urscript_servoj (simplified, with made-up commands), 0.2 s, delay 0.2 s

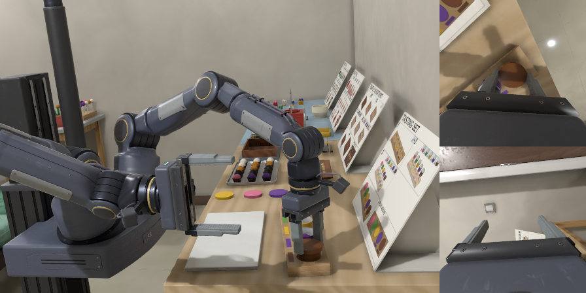R joints 107 41 80 136 149 43 -129, 460 -391 260, 100 -7 0, 0 0 -100, 110. L joints -30 79 6 42 -24 72 7, 569 -134 57, 0 0 -100, -57 -82 0, 60. Torso joints 487. Base. Camera 626 -1135 520, -22 95 -22, 97 21 -9
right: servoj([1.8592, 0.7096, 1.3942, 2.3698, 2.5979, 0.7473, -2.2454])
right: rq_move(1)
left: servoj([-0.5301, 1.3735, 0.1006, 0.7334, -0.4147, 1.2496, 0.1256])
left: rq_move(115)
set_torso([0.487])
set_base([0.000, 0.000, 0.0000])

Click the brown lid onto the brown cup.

right: servoj([1.8624, 0.7081, 1.3970, 2.3717, 2.5979, 0.7474, -2.2443])
left: servoj([-0.5329, 1.3798, 0.0983, 0.7244, -0.4152, 1.2618, 0.1257])
left: rq_move(78)
